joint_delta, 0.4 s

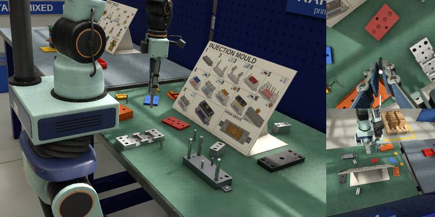R joints -9 13 12 135 -4 32 42, 335 116 129, 0 1 -100, -31 -95 -1, 9. Torso joints 431. Base. Camera -287 -876 548, 52 76 -39, 84 -53 8

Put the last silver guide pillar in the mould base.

R645526451458507515289491 B500500500
